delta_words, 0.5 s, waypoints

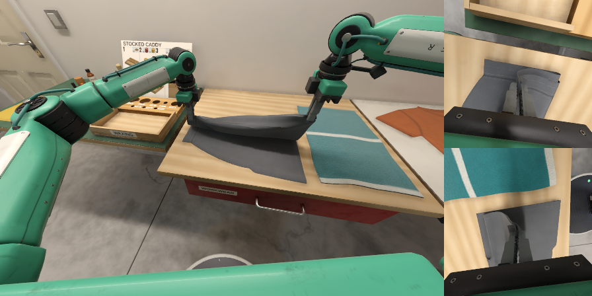R 284 266 404, 0 100 -1, -16 -1 -99, 4. L -131 355 538, 0 100 0, 17 0 99, 6. Base. Camera 587, 0 71 70, 100 0 0

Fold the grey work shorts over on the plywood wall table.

R left 10 down 80 near 50 tipaway 0 open 2 L left 5 down 30 near 10 tipaway 0 open 1 B500500500
